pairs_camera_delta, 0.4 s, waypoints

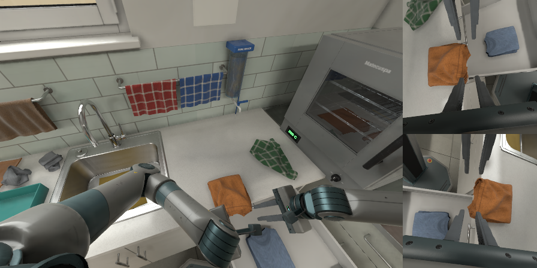R 225 302 600, -40 49 78, -22 -87 44, 30. L 97 328 574, 22 36 91, 32 85 -42, 29. Base. Head 8 45. Camera 1629, 0 -71 -71

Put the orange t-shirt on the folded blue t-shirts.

R: position x=-2 y=-1 z=+1 rotation rx=-0.3 ry=-0.2 rz=-0.2 | L: position x=-2 y=-1 z=+1 rotation rx=-0.2 ry=+0.0 rz=+0.0 | base forward=-6 left=-8 turn_left=+0.5
